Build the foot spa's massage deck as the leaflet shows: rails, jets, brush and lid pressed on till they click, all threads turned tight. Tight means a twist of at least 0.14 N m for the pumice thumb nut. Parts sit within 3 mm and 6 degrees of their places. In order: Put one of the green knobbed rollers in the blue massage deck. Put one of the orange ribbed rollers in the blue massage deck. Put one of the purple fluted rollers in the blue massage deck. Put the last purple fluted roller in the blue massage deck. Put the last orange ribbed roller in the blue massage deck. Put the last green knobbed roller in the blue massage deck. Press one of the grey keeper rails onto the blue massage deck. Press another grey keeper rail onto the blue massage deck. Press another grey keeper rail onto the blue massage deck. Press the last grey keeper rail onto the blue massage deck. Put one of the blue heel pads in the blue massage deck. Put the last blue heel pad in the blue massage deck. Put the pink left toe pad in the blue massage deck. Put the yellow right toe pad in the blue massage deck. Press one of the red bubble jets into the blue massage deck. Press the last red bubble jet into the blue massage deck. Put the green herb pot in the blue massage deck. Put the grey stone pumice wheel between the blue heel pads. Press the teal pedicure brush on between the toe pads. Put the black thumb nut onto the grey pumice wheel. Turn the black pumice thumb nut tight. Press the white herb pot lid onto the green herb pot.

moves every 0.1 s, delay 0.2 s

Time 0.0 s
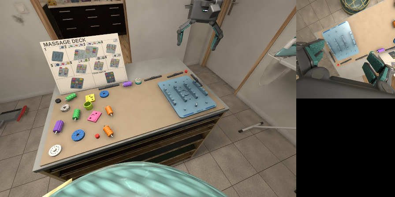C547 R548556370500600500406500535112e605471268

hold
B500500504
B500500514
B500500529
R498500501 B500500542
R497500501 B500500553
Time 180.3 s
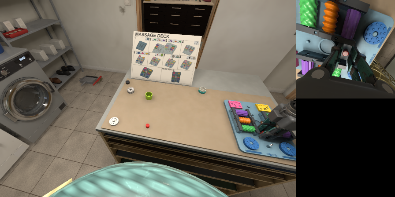C547 R630628316500600500482500402024e684561209

R474463503
R457471504
R444485506e494472537
R438497506e492474545
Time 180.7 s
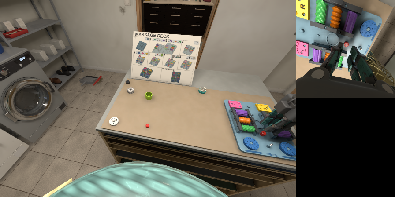C547 R622612317500600501482501402024e682551215

R438503506e489473549
R437504507e486472552
R436504506e482472555
R437506506e478474556
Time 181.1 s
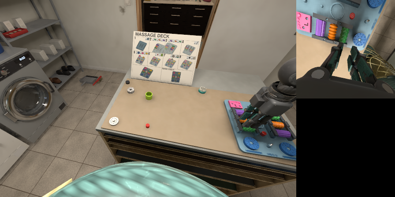C547 R600610319501600500482500402024e679542230

R437506506e473475558
R437505506e469476559
R436504507e466478559
R436505506e461481559
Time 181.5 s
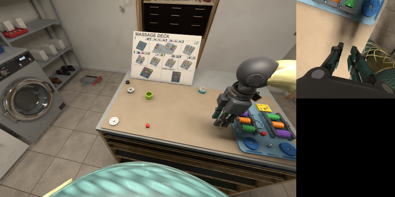C547 R573612322502600500482500402024e669529256

R437506506e456483557
R437505506e452485555
R436505506500500502500e450487551
R437505506e448490548
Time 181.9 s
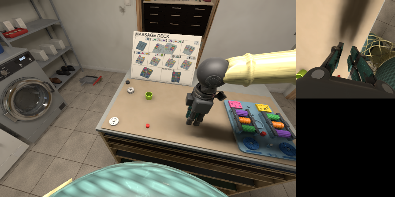C547 R546614325502600500482500402024e650520282

R439505506e447493544
R442505506e448495539
R449506505e454498533
R458508504e461501526
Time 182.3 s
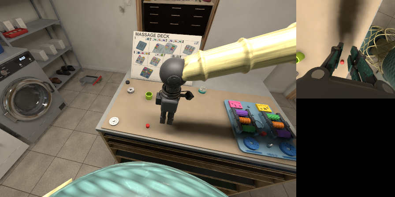C547 R515616328501600500482500402024e621514308

R468510503e470503520
R479511502e480505514
R490510501e491505508
R497508500
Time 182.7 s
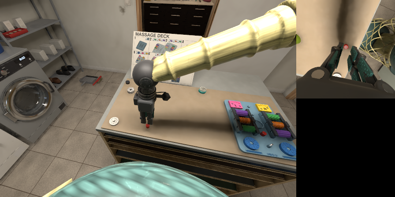C547 R500619330501600500482500402024e609514316

hold
hold
hold
hold
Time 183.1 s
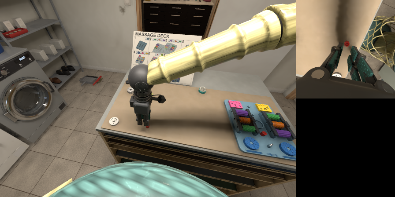C547 R497622330500600500482500402024e606515318

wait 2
R502503500500500500510
R505508499
R508513498
R510516498
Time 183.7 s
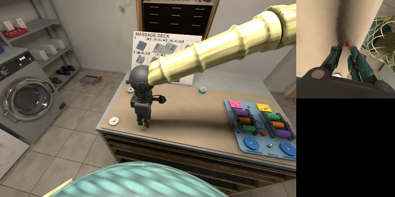C547 R498623330500600500482500402031e606515318

R507516499e505510504
R504514499
R501510500
R499506500
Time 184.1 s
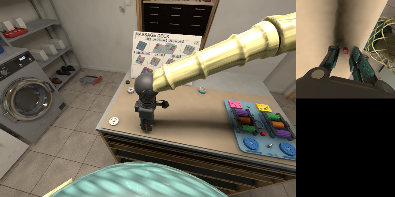C547 R502630329500600500482500402034e608518319

hold
R500501500
hold
hold
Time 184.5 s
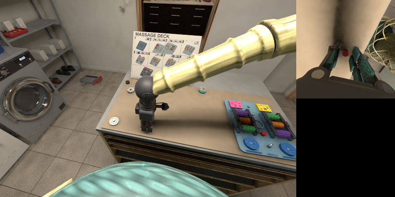C547 R502633329500600500482500402034e608520320

hold
R500500500500500500475
hold
hold
hold
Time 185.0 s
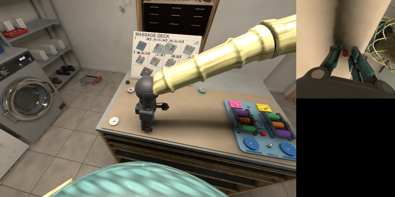C547 R502633329500600500482500402020e608520320

R500497500
R500491500500500500495
R502481500e508493492
R506471500e514489486
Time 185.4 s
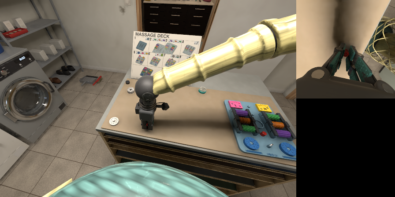C547 R502632329500600500482500402014e608519320

R521469502e527489477
R541475504e544495468
R555483506e554502463
R561491507e555507461
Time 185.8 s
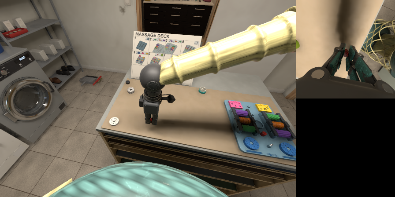C547 R512619330500600500482500402014e621515309

R562496507e552511459
R562497507e549513457
R563497506e546514455
R563498506e542515454
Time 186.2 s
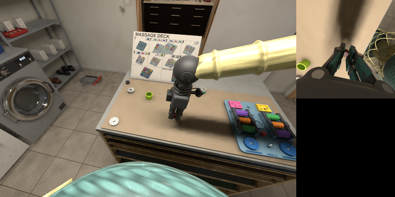C547 R538616333499600500482500402014e645520291

R562498507e538516454
R563497507e534517454
R564497507e530518455
R563497507e526518457
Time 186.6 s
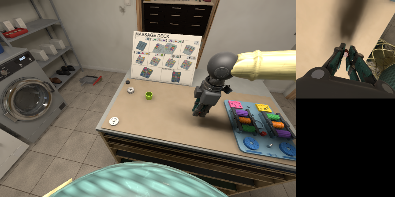C547 R566615336499600500482500402014e662528270

R562497507e523518459
R563497508e519518462
R563497507e516517464
R563498507e514516466
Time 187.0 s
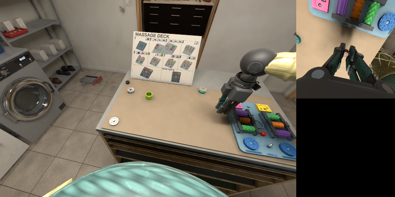C547 R590614338499600500482500402013e671534255

R562498507e511515471
R561500507e509515475
R555506506e507514480
R546515506e505514488
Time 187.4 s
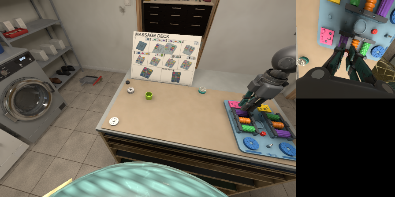C547 R617613341498600500482500402013e678542239

R531521504e504512494
R514525502e503509498
R503522501e501507503
R500515501
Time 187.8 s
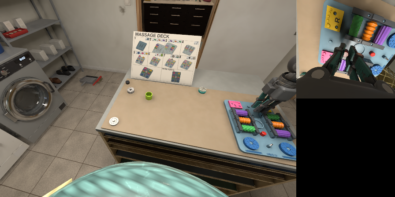C547 R635621343499600500482500402013e680549233

R500508501
R499503500
hold
hold
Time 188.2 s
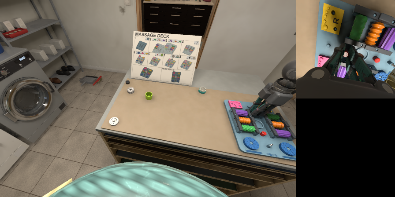C547 R635626343499600500482500402013e681550233

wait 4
R500500500
R500502500
R500504500
R499505500
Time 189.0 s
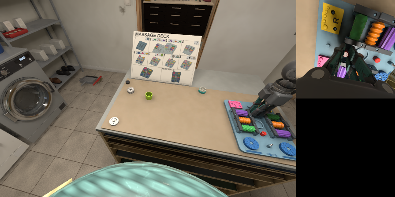C547 R635626343499600500482500402013e681550233

R499505500
R499504500
R500504500
R500504500
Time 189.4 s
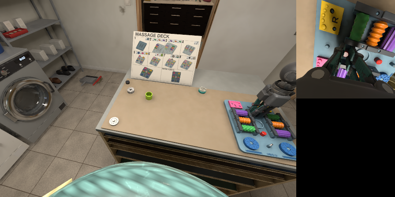C547 R635628343499600500482500402013e681551234

R500504500
R500504500
R500504500
R500505500
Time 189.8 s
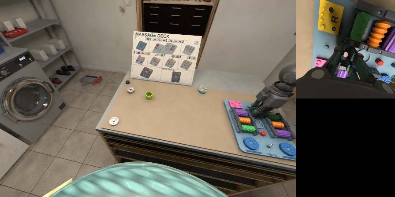C547 R635629343499600500482500402013e681551234

R500507500
R500508500
R500509500
R500510500
R500501501
R500501500
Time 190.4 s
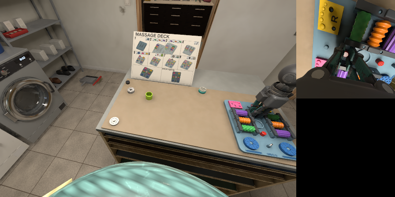C547 R635630343500600500482500402013e681551234

hold
hold
hold
hold
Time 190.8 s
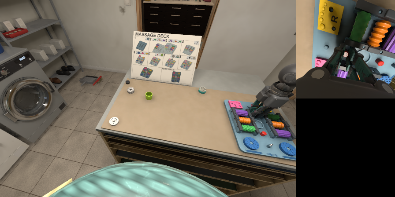C547 R635630343499600500482500402013e681551234

R500500500
R500499500
hold
hold
R500499500500500499510
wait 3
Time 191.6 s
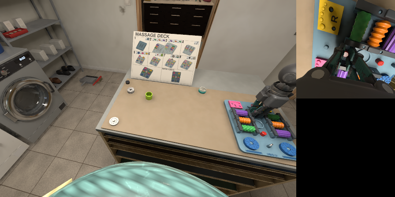C547 R635630343500600499482499402018e681551234

R499497500
R499492500
R499482500
R499471500
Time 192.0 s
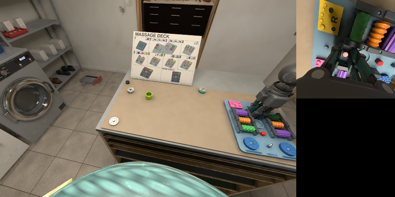C547 R635629343500600499482499402024e681550234

R490464502e497488501
R475462507e494484512
R460471511500500500500e490479524
R448485514e488480533
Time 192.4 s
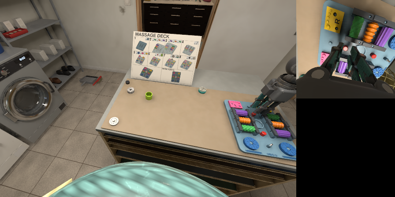C547 R632616344500600500482500402024e679545236

R443496515e485481540
R442501515e482482543
R441503515e480483544
R440504515e478485545
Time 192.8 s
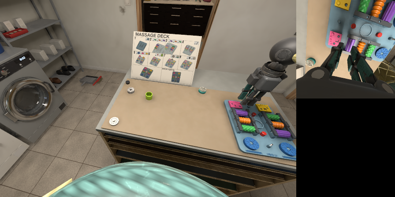C547 R613610349500600500482500402024e675538247

R441504515e476486545
R442504515e473487545
R442504515e471488545
R441504515e468490545
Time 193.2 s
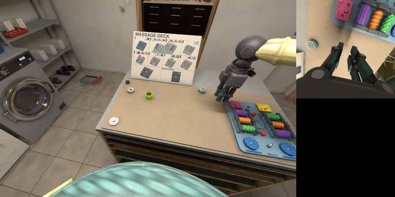C547 R587611355501600500482500402024e665530267

R441504515e466491544
R441504515e463493543
R442503516501500500500e461494542
R442503516e459495541
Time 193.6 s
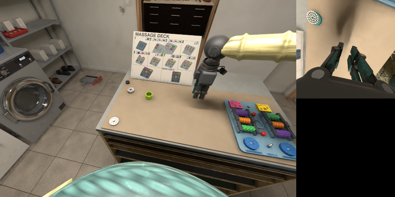C547 R562613362501600500482500402024e650525287

R441503515e457496539
R441504515e456498536
R443504515e455500534
R444504515e456501531
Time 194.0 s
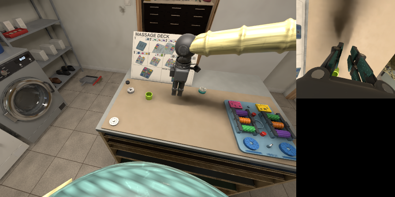C547 R536614369502600500482500402024e631522306

R449504514e458502527
R456505512e463503522
R464507509e470505518
R474510507e479507514
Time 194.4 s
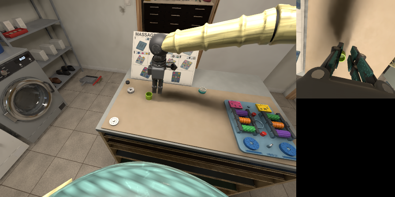C547 R510616376502600500482500402024e608523322

R485511505
R494509502
R499506501
hold
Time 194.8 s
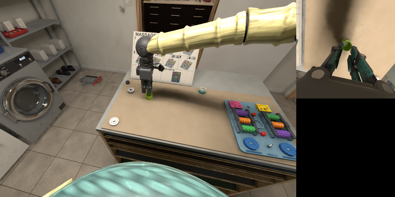C547 R500621378501600500482500402024e601525326

hold
hold
hold
hold
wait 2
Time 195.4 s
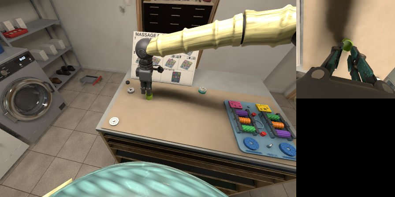C547 R500622378501600501482501402024e601526326

hold
hold
R500500500500500500532
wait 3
R500500499
hold
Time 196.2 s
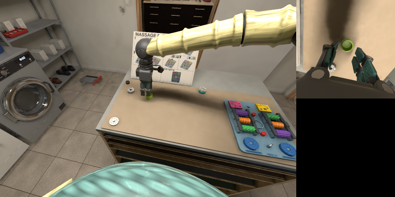C547 R500622379501600500482501402056e601526326

R502501500
R504503499
R506507498500500501500
R508511498
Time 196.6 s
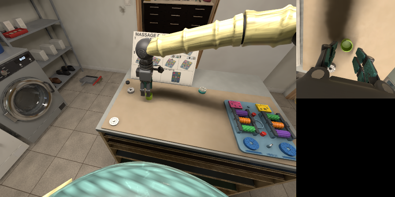C547 R500622378501600501482501402056e601526326

R507513499
R503513499e504510503
R500510499e502509503
R500507500e500504502
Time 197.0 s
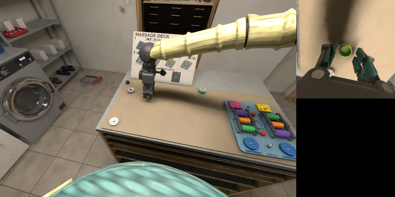C547 R503626378500600501482501402056e603527326

Re500502501
R500501500
hold
hold
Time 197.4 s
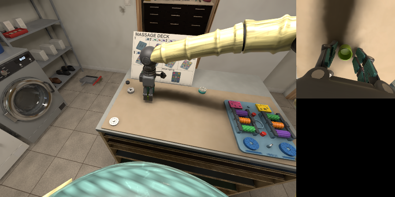C547 R504629378500600501482501402056e604530327

hold
hold
R500499500499500500474
hold
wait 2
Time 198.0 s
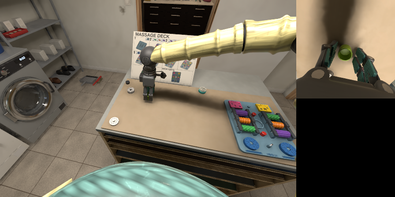C547 R504629378500600500482500402055e604530327

hold
hold
R500498500
R500493500
R501483499
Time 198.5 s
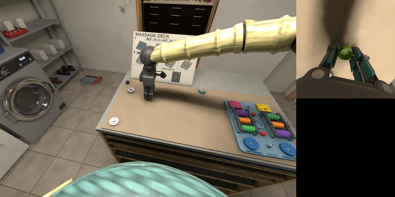C547 R504629378500600500482500402038e604530327

R504472498
R516469494e517485484
R534474487500500500500e533488476
R548482482e544491470
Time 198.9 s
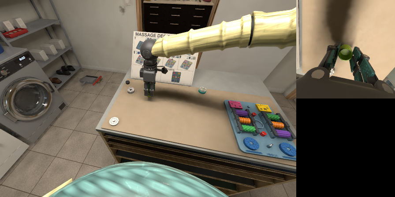C547 R505620377500600500482500402038e605526325

R554489480e547495467
R555495480e547499466
R556498480e546501463
R557498479e544503461
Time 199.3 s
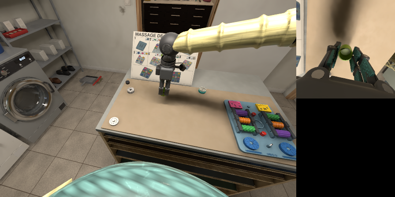C547 R529613368499600501482500402038e628522308

R557497479e543505459
R556497479e542506457
R557498479e540507455
R557498479e537509453
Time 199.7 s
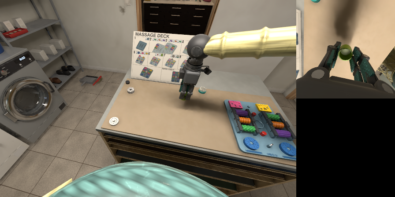C547 R551612360499600501482500402038e643523295

R557498479e534511452
R556498479e532513451
R556497479e530515450
R557497479e527516449
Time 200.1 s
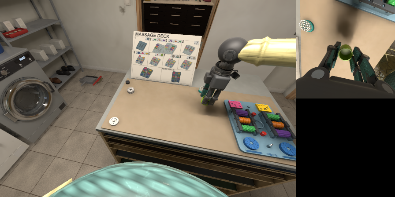C547 R576611351499600500482500402038e660527273

R557498479e524518449
R557498479e521519450
R557497480e518520451
R555498480e515522454
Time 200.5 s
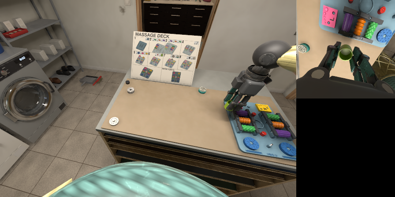C547 R600610342499600500482500402037e673535250

R554502480e513523455
R548508482500500498500e510522461
R538516486e507520471
R524522491e504516484
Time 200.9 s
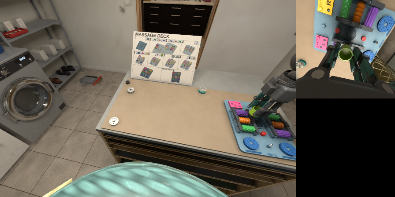C547 R626611332499600501482501402037e681547225

R511524497e503511494
R502520500
R500514500
R499507500
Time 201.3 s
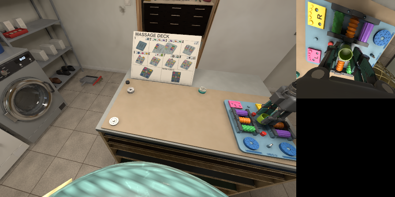C547 R633619330500600500482500402038e682552220

R500502500
hold
hold
hold
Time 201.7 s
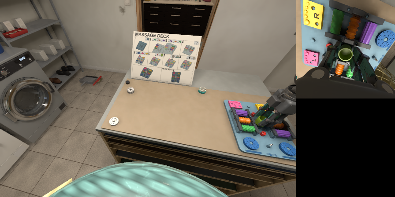C547 R633622329500600500482500402038e682553221

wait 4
R499500500
R498502500
R498504500
R499504501
R499504501
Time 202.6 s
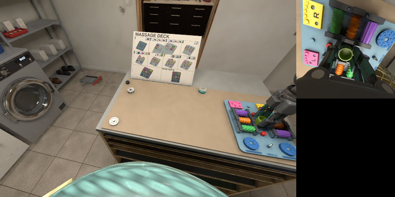C547 R633623330500600500482500402038e682553221

R499504500
R499504500
R499504500
R499504500
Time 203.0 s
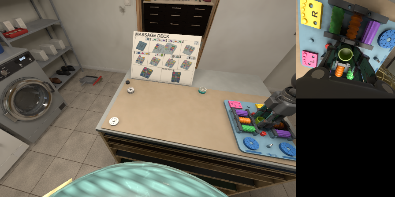C547 R633625330500600500482500402038e682553221

hold
hold
R499500500
hold
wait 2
